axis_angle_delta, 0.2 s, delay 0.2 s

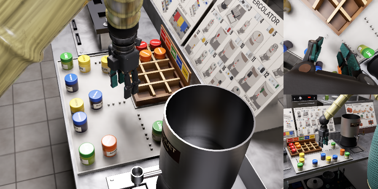R 683 -7 111, 1 1 -100, 7 -100 0, 54. Camera 232 -666 842, 45 56 -69, 80 -60 2

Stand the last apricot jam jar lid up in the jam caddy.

position: -7.8 -5.8 -0.1; rotation: 0.00 0.07 -1.00 7.6
